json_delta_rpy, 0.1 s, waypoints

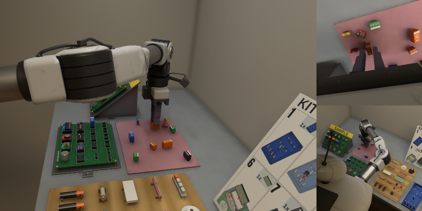R 838 141 895, 1 0 -100, -18 -98 0, 20. Camera 496 -552 1293, 41 81 -41, 91 -42 7

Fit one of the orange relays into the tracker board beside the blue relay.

{"arm": {"position": {"x": -0.5, "y": 0.0, "z": 1.8}, "rotation": {"roll": 0.2, "pitch": 0.2, "yaw": 0.7}}}
